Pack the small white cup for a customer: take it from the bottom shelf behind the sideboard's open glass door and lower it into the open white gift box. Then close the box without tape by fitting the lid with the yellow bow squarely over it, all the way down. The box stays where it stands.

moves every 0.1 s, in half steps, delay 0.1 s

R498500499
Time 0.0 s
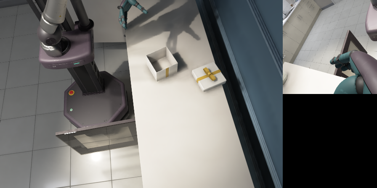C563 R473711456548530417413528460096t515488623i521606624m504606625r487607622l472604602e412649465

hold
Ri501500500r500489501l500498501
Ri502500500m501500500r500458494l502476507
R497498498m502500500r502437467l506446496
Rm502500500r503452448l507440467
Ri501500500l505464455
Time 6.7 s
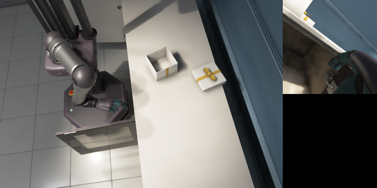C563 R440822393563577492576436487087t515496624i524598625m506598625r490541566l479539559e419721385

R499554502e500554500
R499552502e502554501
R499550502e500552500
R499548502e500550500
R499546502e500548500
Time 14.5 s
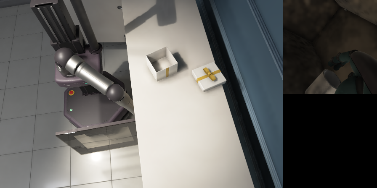C563 R510913395543589483582453467087t515496624i524598625m506598625r490541566l479539559e437796405

hold
hold
Rt500506500i500495500m500495500
hold
Rt500505500i500495500m500495500
Rt500505500i500495500m500495500
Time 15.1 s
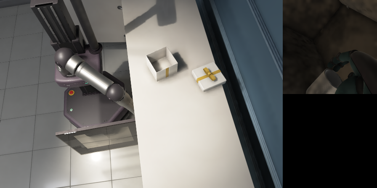C563 R510913395542589483582454467076t515502624i524593625m506593625r490541566l479539559e437796405

Rt500505500i500495500m500495500
Rt500505500i500495500m500495500
Rt500505500i500495500m500495500
Rt500505500i500495500m500495500
Rt500505500i500495500m500495500
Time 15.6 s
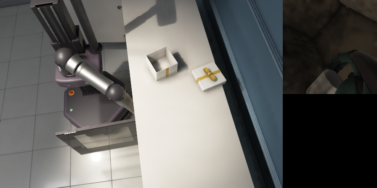C563 R510913395542589483582454467060t515509624i524584625m506585625r490541566l479539559e437796405

Rt500504500i500495500m500495500
Rt500504500i500495500m500495500
Rt500504500i500495500m500495500
Rt500504500i500495500m500495500
Rt500502500i500499500m500499500
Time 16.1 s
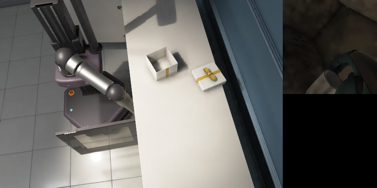C563 R510913395542589483582454467050t515513624i524578625m506578626r490541566l479539559e437796405

Rt500508499i500498499m500497499r500500498l500500499
Rt501514498i499495499m500495498r500500497l500500497
R497498500t501514498i499494499m500494498
R486492505498500499500t501515498i499492500m500492499r500500497l501500497
R473484510498500496500r500500497
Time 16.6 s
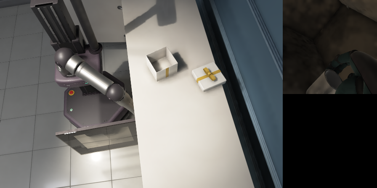C563 R509913395542589483582454467046t515516624i523577625m506578625r490541563l479539556e437796405

R454480518498500493500m500492499l500501498
R441476523497502490500i500494499r500500497l500500498
R418474534495504486500
R399470540493504482500t500515498r500501497l500501498
R381466547493504480500
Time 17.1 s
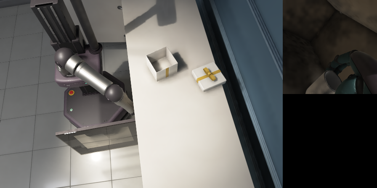C563 R496908400548585480578448467045t515516624i524575625m506576625r491541559l479540553e436793402

R374460546494504478500e487514488
R370450541495504479500r499501498l500501499
R373440533496500482500
R383424518497496488500
R393410503496490492500
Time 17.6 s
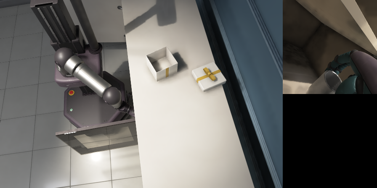C563 R471897408559577476570437468045t515516624i524575625m506577625r490542556l478542551e433793398

R407394484497486498500
R421384472498482503500
R435376460500478507500
R443374456500476510500
R447372451501476513500e488344503
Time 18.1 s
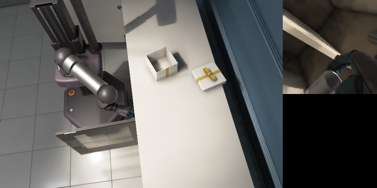C563 R455873402560578483575438478045t515516624i524575625m506577625r490542556l478542551e431771392

R447374451501476513500e484346515
R450380453499478512500
R454390458500480510500
R463410465501484508500
R472430474501488506500
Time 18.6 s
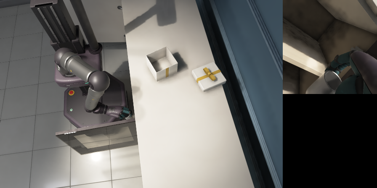C563 R445850393555583492582444490045t515516624i524575625m506577625r490542556l478542551e426742396

R483458485
R490478493499496502500
hold
Rt502515498r500501499
R499500502
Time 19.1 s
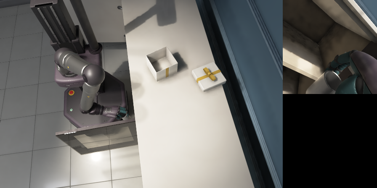C563 R442844391554584494584446493045t515516624i524575625m506577625r490542556l478542551e424735397

hold
hold
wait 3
R499496502
R499484502e503486502
R499466502e503468502
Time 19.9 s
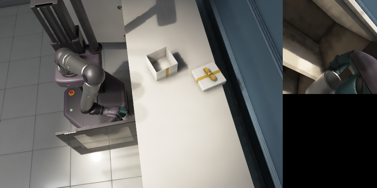C563 R443844392554584494584446493045t516516624i524575625m506577625r490543556l478542551e424735397

R499446502e500448503
R499434502e496434505
R499436502e498436503
R499440502e499440502
R499444502e500446500
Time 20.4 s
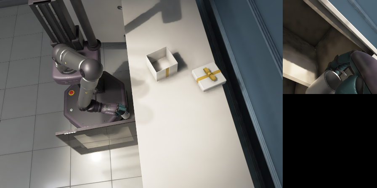C563 R443832392554584494584446493045t516516624i524575625m506577625r490543556l478542551e424723398

R500444500t500515497i499494499e500446500
R498442499e500444500
R497448500e502452497
R499462502e505466494
hold
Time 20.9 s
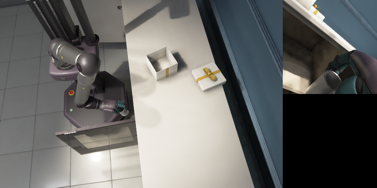C563 R443821392554584494584446493045t515516624i524575625m506577625r490543556l478542551e424713398

hold
hold
hold
hold
R500476503501502498500
R503452502501506496500
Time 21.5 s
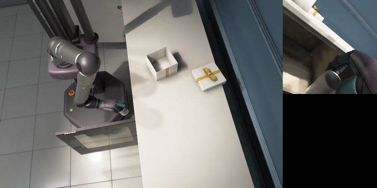C563 R443820392554584494584446493045t515516624i524575625m506577625r490543556l478542551e424712397

R508418503502510494500
R512396504500512493500e466398559
R515378506502514491500e452380579
R518370509502514491500e439372597
R524366515502514491500e421370611
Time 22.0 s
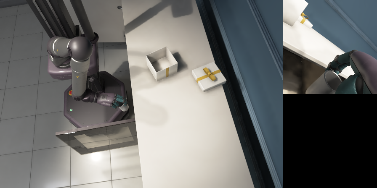C563 R446800392557581490580442486045t515516624i524575625m506577625r490543556l478542551e416691410

R533368522502514494500e405374626
R547378537502512497500e392386636
R560390550503510500500
R574406565502506504500
R583422573502502507500
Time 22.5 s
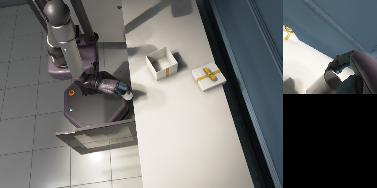C563 R456776399558581486578441478045t515516624i524575625m506577625r490543556l478542551e395668436

R590440584502500511500
R594456589502498514500
R597466594502496514500
R597472594502494514500
R599474595501494516500
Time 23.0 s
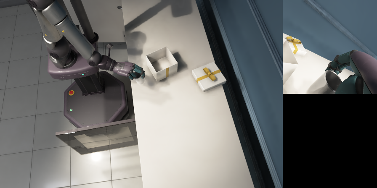C563 R476766417550586489583449479045t515516624i524575625m506577625r490543556l478542551e383664448

R597472594503494517500
R599472595503494517500
R596474593504494515500t499514498
R589478588502496514500
R577478577502496511500
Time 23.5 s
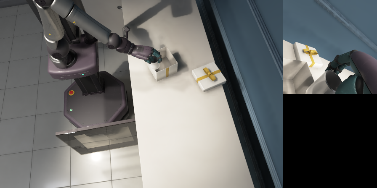C563 R496762437540591492589459481045t514516624i524575625m506577625r490543556l478542551e388665453

R561482562501496508500
R542486544501498506500
R524490525t502515498
R509494512502500501500
hold
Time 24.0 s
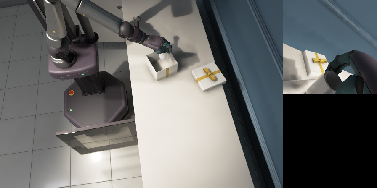C563 R506759446536593493592464482045t515516624i524575625m506577625r490543556l478542551e392667461

hold
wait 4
R497498498
hold
hold
hold
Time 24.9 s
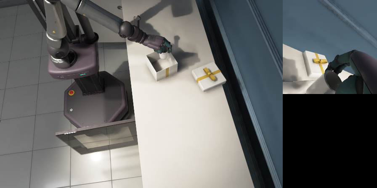C563 R505759446536593494592464482045t515516624i524575625m506577625r490543556l478542551e392667460

R498522499
R497546498497500500500e532512504
R496572499
R497582500497500500500
R497586500
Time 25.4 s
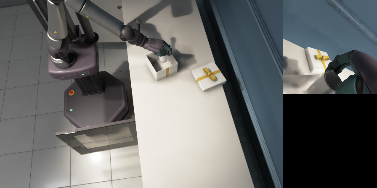C563 R505769445535593492592464483045t515516624i524575625m506577625r490543556l478542551e399669460

R497586500
R497576500
R497564500
R497548500
R498536499
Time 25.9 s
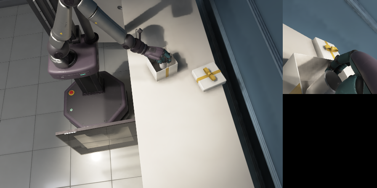C563 R505785445535593492592464483045t515516624i524575625m506577625r490543556l478542551e410675460

R498526499
R498522499
hold
R497506500
hold
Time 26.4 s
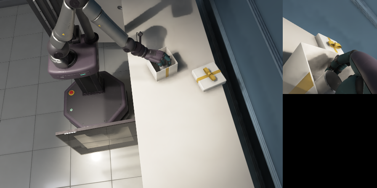C563 R505789445535593492592464483045t515516624i524575625m506577625r490543556l478542551e414677459

hold
Rt501507499i500497500m500497499
Rt500499500i500499500m500499500
Rt500498500i500502500m500502500
Rt500496500i500504500m500504500
Rt500495500i500508500m500507500r500499502l500499502
Ri500506500m500505500r500497503l500500503
Rt500498500r500498506l500498505
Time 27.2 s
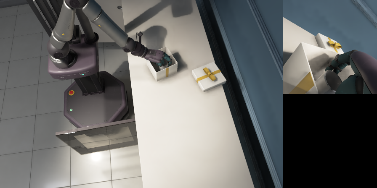C563 R505789445535593492592464483057t515511624i524582625m506583625r490542557l478541552e414677459

Rr500499504l500499503
R498486499l501498503
R498466499r500500502l501499503
R498436499r500500502
R497412500r500500502
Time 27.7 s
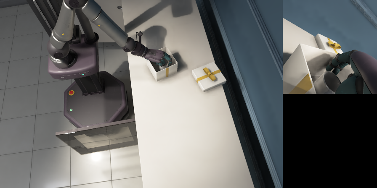C563 R505786445535593492592464483059t515509624i524583625m506584625r490540563l479539558e410675459

R501396498498498499500r500500502l500500501
R508392496497496498500r500500502
R528410486492488497500
R554442478485478494500
R578474465479468492500
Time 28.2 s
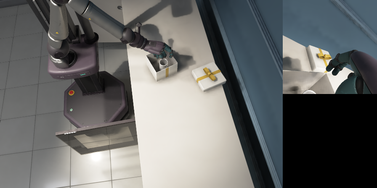C563 R508767444537593491592462487059t515509624i524583625m506584625r490540565l478539559e399669457

R590494462476464489500
R596500461474462488500
R594504463474462488500
R599506464473462490500
R603510464470464493500
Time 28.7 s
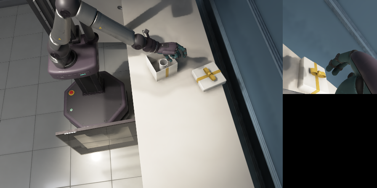C563 R527765437545588485589457518059t515509624i524583625m506584625r490540566l478539559e412676437

R608516468468468496500
R612522473463474503500
R609530481463484510500
R603536492461496516500
R592538503463504520500
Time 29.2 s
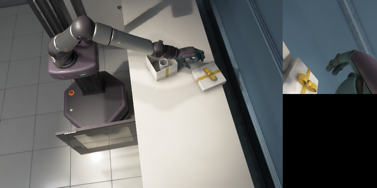C563 R550770430547584473583467544059t515509624i524583625m506584625r490540566l478539559e427693424

R581538512465508521500e582578561
R567532514469508519500
R551526512477508515500
R533516509483506510500
hold
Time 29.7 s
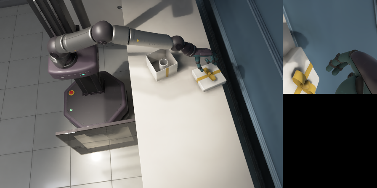C563 R565777430534581453589489545059t515509624i524583625m506584625r490540566l478539559e441707434

hold
hold
hold
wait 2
R498498503
hold
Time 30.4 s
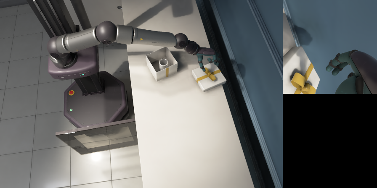C563 R566777430532580450589492544059t515509624i524583625m506584625r490540566l478539559e442708436

hold
R500516497t500511500i500489500m500489500
R502536494t500505500i500498500m500498500
R504550491t500503500i500497500m500497500
R504550491t500503500i500495500m500495500
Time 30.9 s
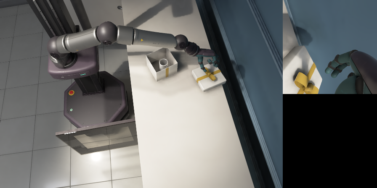C563 R567782430532581450589492544049t515515624i524579626m506579625r490540566l478539559e443711436

R502542494i500495500m500495500
R500536497t500504500i500496500m500496500
R498530499i500498500
R497526500t500508499i499495499m500495499r500500499l501500499
R497518500t500502500i500498500m500498500r500500501l501500500
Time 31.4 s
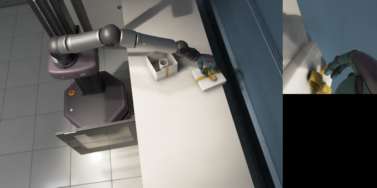C563 R567790429532580450589492544036t515521624i524571625m506572625r490540565l479539559e445715436

Ri500501500m500501500r500500501
Rm500502500
hold
Rt500499500
hold
Rt500506500i500495500m500496500
Rt500505500
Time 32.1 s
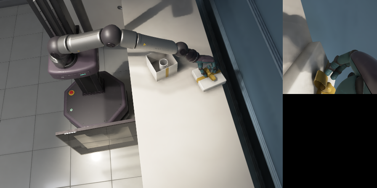C563 R567791429532580450589492544034t515522624i524571625m506572625r490540566l479539559e445715437

Rt500505500i500495500m500496500
Rt500505500i500495500m500496500
Ri500495500m500496500
Rt500504500i500495500m500496500
Rt500504500i500495500m500495500
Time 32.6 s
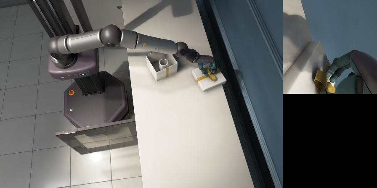C563 R567791429532580450589492544019t515530625i524563625m506565625r490540566l479539559e445715437

Rt500500499i500495500
Rt500499500i500495500m500495500
Ri500499500m500495500
Rm500495500
Rm500495500
